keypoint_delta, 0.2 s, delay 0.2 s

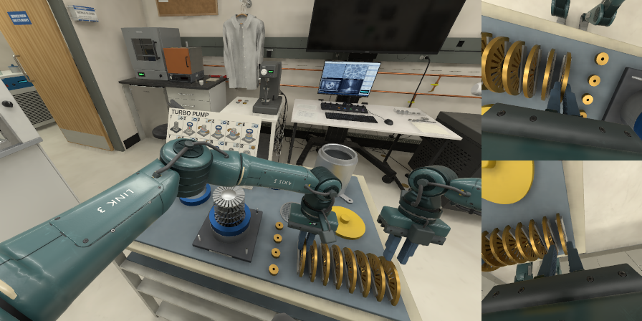R 385 454 241, -9 96 -25, 96 2 -27, 21. L 176 485 288, -5 99 -12, -96 -1 28, 7. Base. Head 11 34. Camera 547, 0 57 82, 100 0 0

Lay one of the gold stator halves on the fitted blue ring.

R500500500 L477443493522501495510499504 B500500500
